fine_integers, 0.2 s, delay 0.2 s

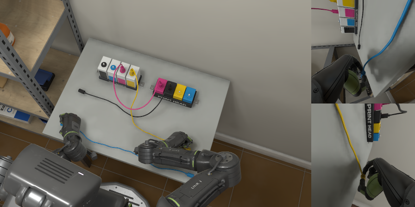R 396 -261 29, -1 -75 -67, 100 -1 -1, 3, tips 18 33 106, 20 58 108, 7 44 70, -9 40 62, -21 39 56. L 328 252 31, 2 74 -67, -100 3 0, 3, tips 18 -33 107, 18 -58 108, 7 -44 69, -10 -40 61, -21 -40 56. Base. Camera 15 -237 1378, 36 11 -93, 33 -95 1
39624,-26146,2880,17360,17177,-7837,280,1770,3321,10609,2025,5822,10824,655,4379,7005,-947,4020,6154,-2073,3944,5568,32842,25232,3118,-16985,17443,7523,345,1830,-3257,10664,1845,-5807,10802,663,-4399,6936,-973,-4023,6140,-2066,-3954,5569,0,0,0

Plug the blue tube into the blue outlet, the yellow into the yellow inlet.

45897,-22653,7428,19703,20211,-4523,0,1901,4089,10174,2025,4815,10262,655,4381,6602,-1041,4120,5710,-2072,3998,5243,41201,21946,8751,-19577,20028,4196,0,1856,-3803,10342,1978,-5077,10398,664,-4400,6540,-970,-4118,5755,-2079,-3979,5296,4,-1,0
